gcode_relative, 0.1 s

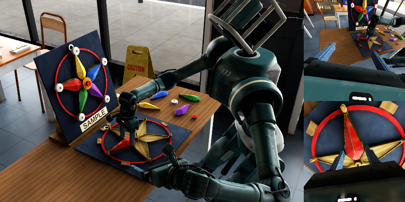R 525 -18 42, 7 5 -100, 60 -80 0, 61. L 437 421 289, 50 -79 -36, -87 -48 -13, 110. Base. Camera 470 1161 975, -4 -85 -53, -100 6 -1

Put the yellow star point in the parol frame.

T1 G91 G1 X-4.7 Y-12.3 Z13.9 A0.4 B-0.7 C-2.0 S69.3
